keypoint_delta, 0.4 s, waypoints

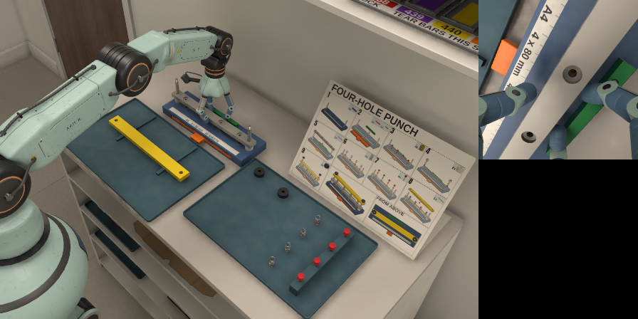R -83 1066 1199, -6 99 -10, 68 11 72, 47, tips 0 -32 146, 27 16 146, -27 16 146. Base. Camera 1125, 0 73 69, 100 0 0

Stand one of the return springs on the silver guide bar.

R505471468516503517485498484t500512500i491494500m510494500 B500500500
